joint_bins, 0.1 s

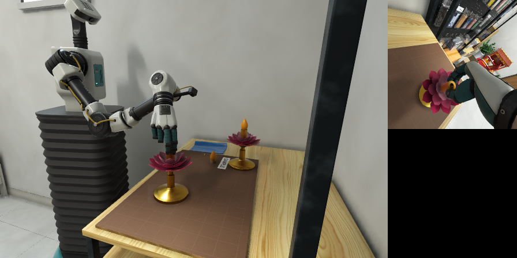R joints 39 19 84 -19 -106 58, 524 -456 172, 1 0 -100, 25 -97 0, 18, tips 15 29 124, 24 63 126, 6 63 125, -10 43 56, -22 41 51. Torso joints 387. Base. Camera 645 -1087 407, -7 96 -26, 100 8 1

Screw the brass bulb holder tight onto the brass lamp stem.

129 128 126 127 127 131 10 128 128 128 128 128 128 128 128 128 128 128 128 128 128 128 128 128 128 128
